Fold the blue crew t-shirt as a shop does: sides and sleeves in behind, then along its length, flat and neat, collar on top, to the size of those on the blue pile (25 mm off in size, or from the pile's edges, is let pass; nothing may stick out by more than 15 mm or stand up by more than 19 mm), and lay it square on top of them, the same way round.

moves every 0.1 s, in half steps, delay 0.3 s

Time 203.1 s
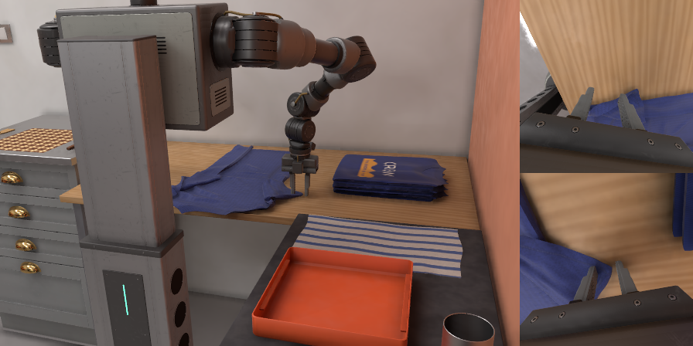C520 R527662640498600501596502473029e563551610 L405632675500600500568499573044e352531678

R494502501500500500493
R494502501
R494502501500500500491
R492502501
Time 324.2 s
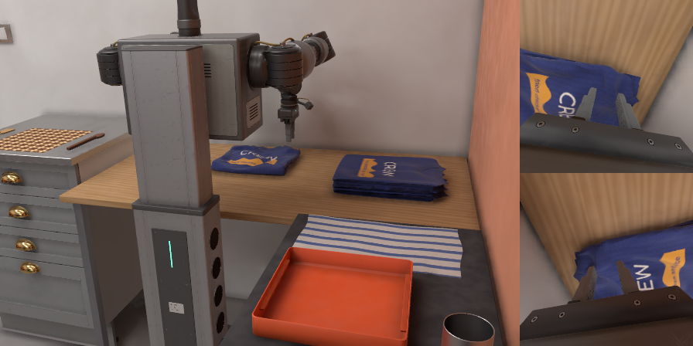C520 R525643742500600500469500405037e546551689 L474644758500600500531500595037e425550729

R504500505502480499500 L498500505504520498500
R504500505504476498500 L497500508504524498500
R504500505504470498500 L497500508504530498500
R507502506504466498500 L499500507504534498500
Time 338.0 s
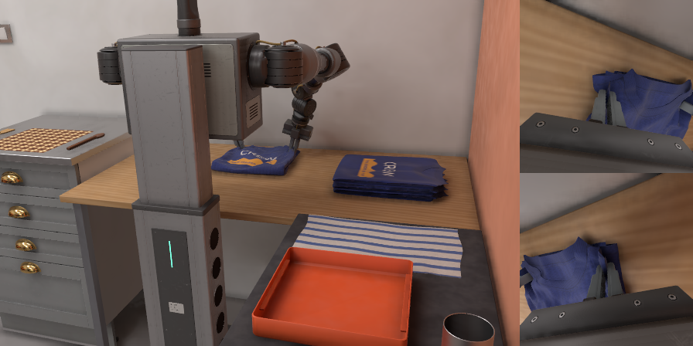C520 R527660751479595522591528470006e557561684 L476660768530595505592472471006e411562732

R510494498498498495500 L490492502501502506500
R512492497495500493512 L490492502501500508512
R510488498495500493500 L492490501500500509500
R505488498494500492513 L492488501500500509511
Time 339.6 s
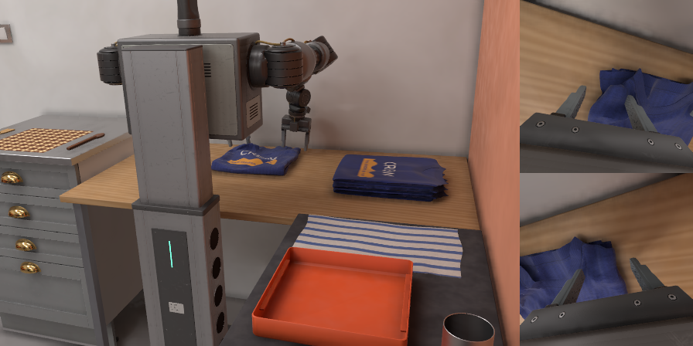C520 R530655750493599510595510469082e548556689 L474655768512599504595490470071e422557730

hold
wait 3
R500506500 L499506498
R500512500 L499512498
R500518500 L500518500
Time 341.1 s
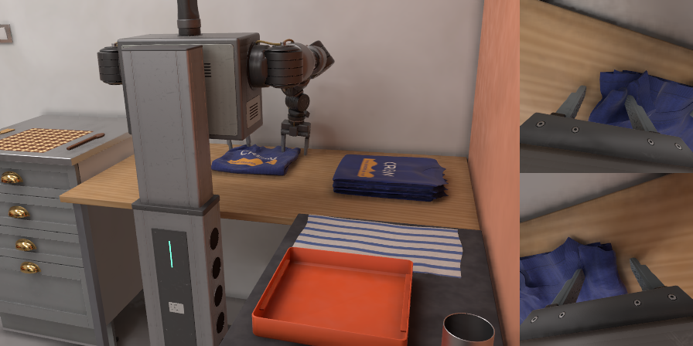C520 R529660750494599510595509469082e545560689 L474660768511599503595490470071e425561728

hold
hold
L500502500
L500500500
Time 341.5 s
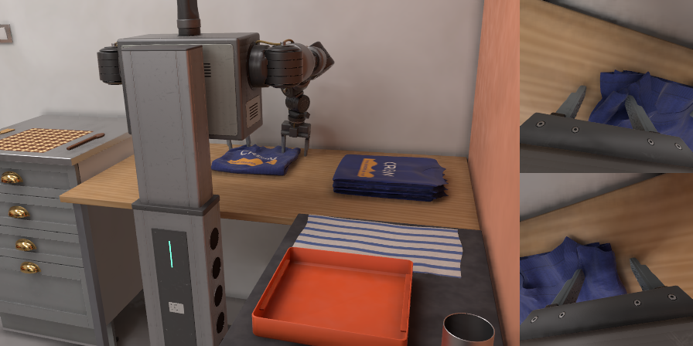C520 R529661750494599510595509469082e545560689 L474661768511599504595490470071e425562728

L497496499502500499500
L495494502504500498500
L491496504505500498500
L485498506506500499500
L484500507
L482500510504498498500
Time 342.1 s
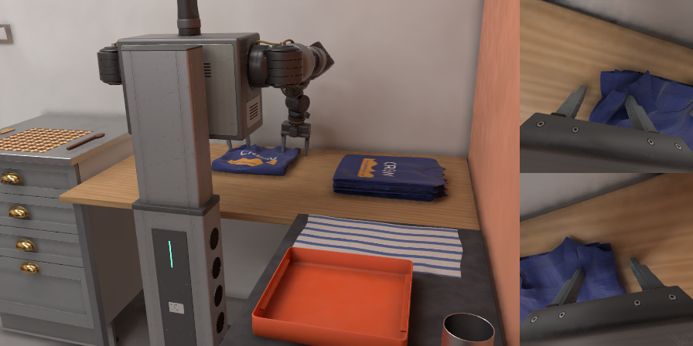C520 R529661750494599510595509469082e545560689 L473660768512599505595490470071e422560729

L482502510
L482500508
L482500508
L484500507
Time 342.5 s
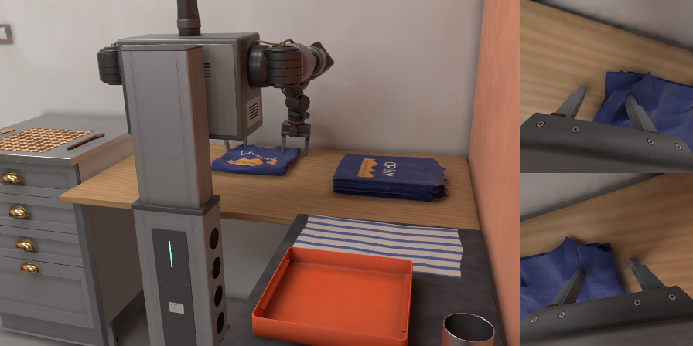C520 R529661750494599510595509469082e545560689 L470660769513599508595490470071e419559730

L484502507
L482502508
L482500508
L485498505
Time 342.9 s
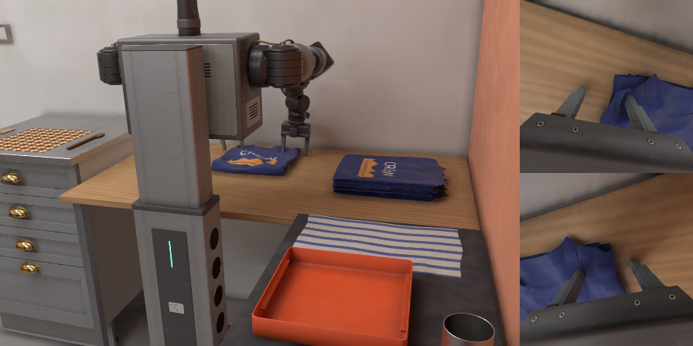C520 R529661750494599510595509469082e545560689 L466660771513599509595490470071e415559732

L485494505
L487490506
L491484504
L497478499
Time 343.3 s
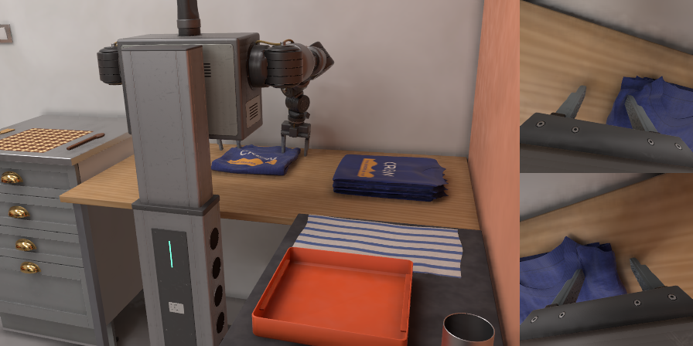C520 R529661750494599510595509469082e545560689 L463660772513599509595490470071e413559732

L505472496498500501500
L513472494496502502500
L524476490496502502500
L532482488496500502500
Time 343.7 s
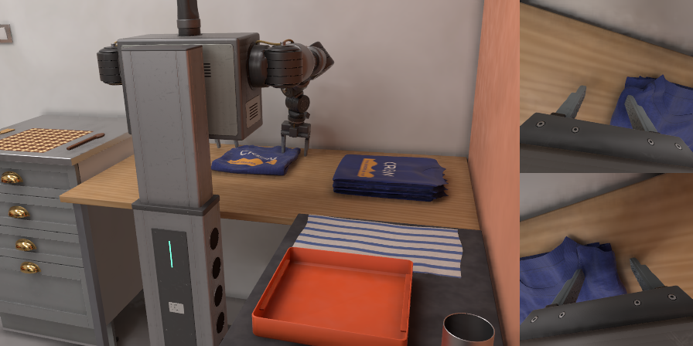C520 R529661750494599510595509469082e545560689 L461656773513599509595490470071e410555733

L537490486495500502500
L537496486495500502500
L535500485
L530502489
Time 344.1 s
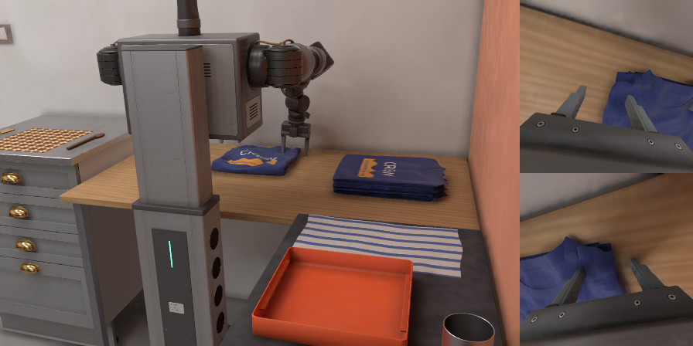C520 R529661750494599510595509469082e545560689 L465652771512599506595490470071e414553732

L519504494
L511506495
L504502500
L503500501
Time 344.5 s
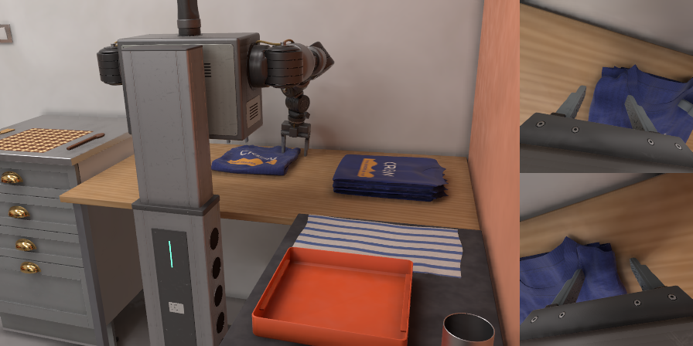C520 R529661750494599510595509469082e545560689 L472651768511599504595491470071e421554730

hold
hold
hold
hold
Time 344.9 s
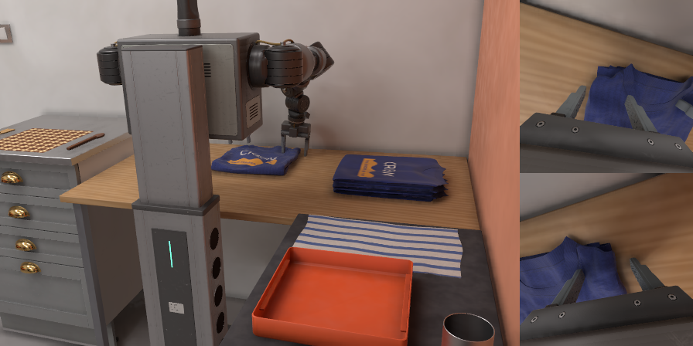C520 R529661750494599510595509469082e545560689 L474652768511599504595491470071e423555729

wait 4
L496506502500500500505
L492512501
L492520501
L496522502
L500524500
L502522499
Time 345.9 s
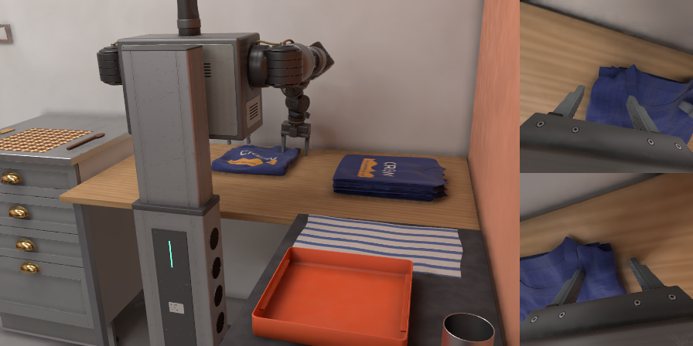C520 R529661750494599510595509469082e545560689 L473654768511599504595491470076e422556730

L500520500
L500518500
L500512500
L501508502
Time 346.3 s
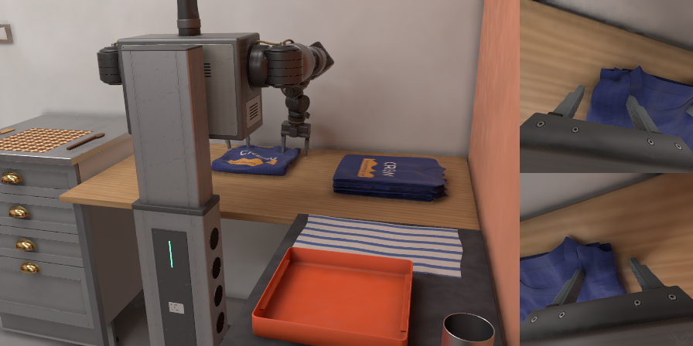C520 R529661750494599510595509469082e545560689 L473659768511599504595491470076e423560729

L501506502
R500502500500500500495 L500506500500500500496e497514499
R498502501 L502504499
R496502502498500501490 L504504498500500500491
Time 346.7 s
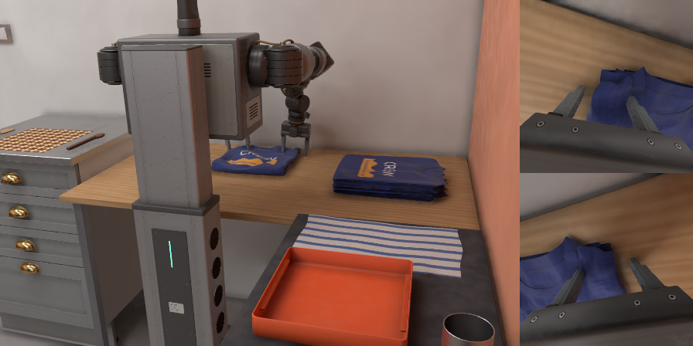C520 R529661750494599510595509469082e545560689 L473661768511599504595491470076e424561729

R495502502 L505504498499500498500
R496502502500500500495 L507504497499500498495
R495502502501500502500 L507504497499500498500
R496502502501500502495 L507504497499500498495
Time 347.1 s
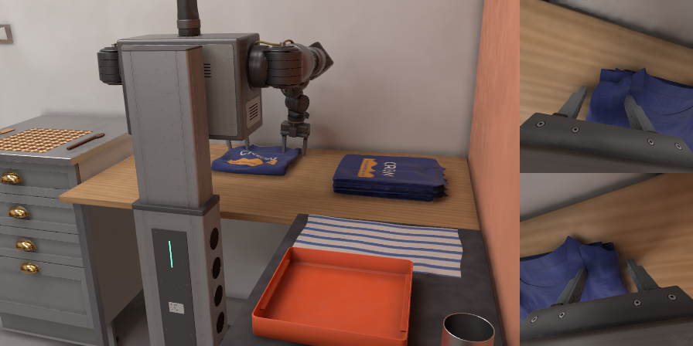C520 R529661750493599509595509469072e544561689 L473661768511599504595491470068e424563728

R495502502 L507504497498500496500
R495502502501500502495 L508502499498500496492
R495502502 L508504499498500496500
R496502502501500502492 L506502499499500498497
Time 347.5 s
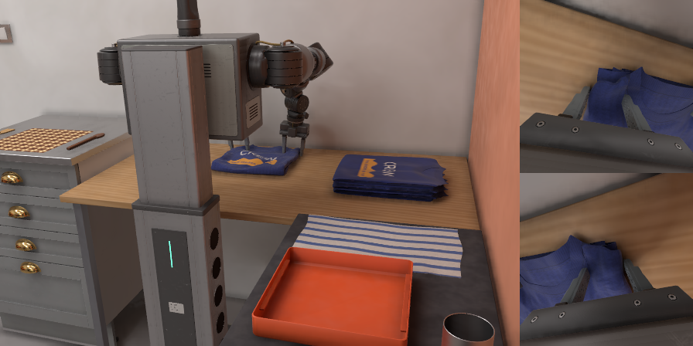C520 R528661750492599510595511469062e544561689 L474661768512599504595490470059e424563728

R495502502 L508502499498500496500
R495502502501500502497 L506502499498500496494
R493502503 L505504498500500496500
R495502502502500504493 L505502498500500496496
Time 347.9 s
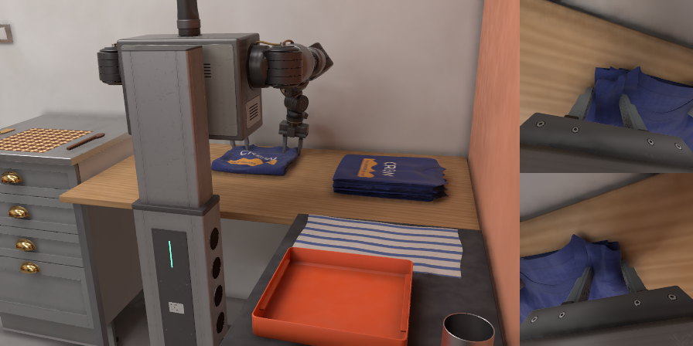C520 R527661750491599510594512469050e544561689 L475661767513599503595488470049e424564728

R495502502 L507504497498500496500
R496502502502500504496 L506504499498500496495
R495502502502500504500 L508504499498500496500
R495502502502500504494 L508502499498500495494
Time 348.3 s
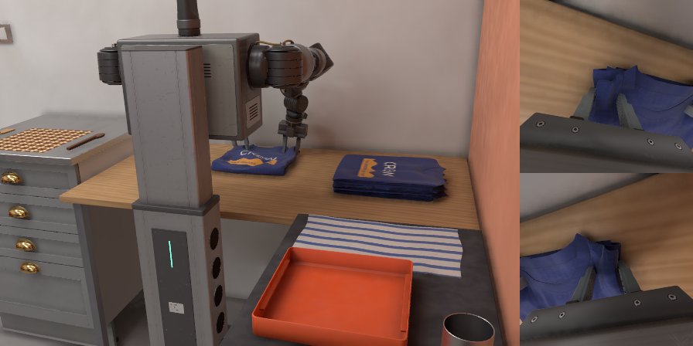C520 R525661751489599511594514469040e544561689 L476661767516599502594485470039e423564729

R493502503501500506500 L508504499498500495500
R495502502501500506496 L504502500499500494496
R495502502502500505500 L506504499499500492500
R495502502503500507493 L506502499497500493494
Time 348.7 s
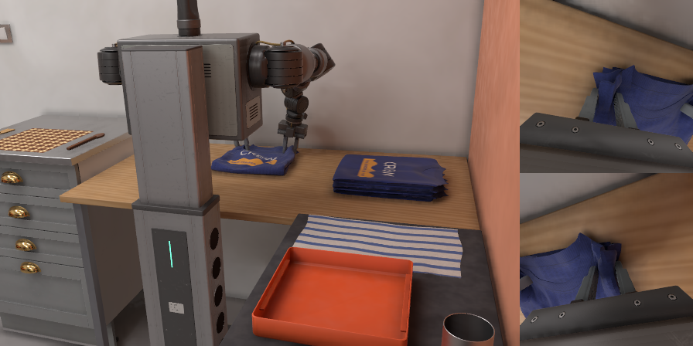C520 R524661751485598512594518469031e546562689 L478661766519598501594482470029e422564729

R493502503504500509500 L505504498497500493500
R495504502502500510496 L506502499498500490495
R495504502503500512500 L505504498497500488500
R495504502504500514493 L504504498494500487494
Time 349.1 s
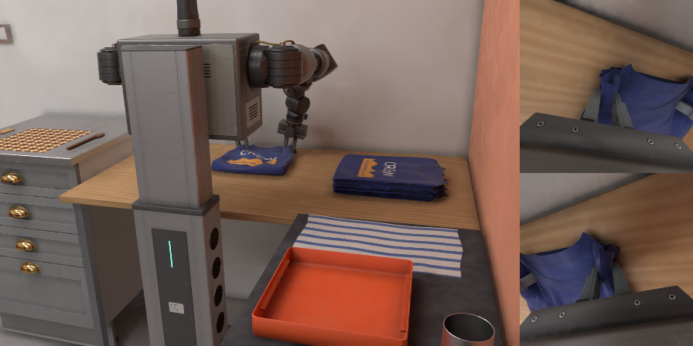C520 R523660752481597514593522470021e548562688 L479661766524597500593477470021e420565730

R495502502505500517500 L505504498493500484500
R495504502506498519494 L504504500495500483493
R495504502505498517500 L506504499495500485494
R496504502506500513500 L503504501496500486500
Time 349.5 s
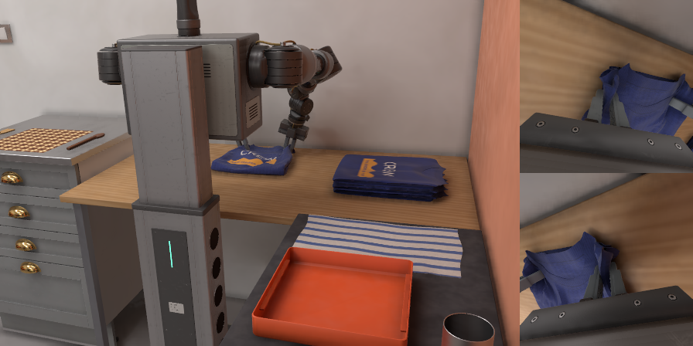C520 R522660752473595516590531470013e551564686 L480661766532595497590468471013e416566731

R498504501503500507500
hold
hold
R498504501500500500495
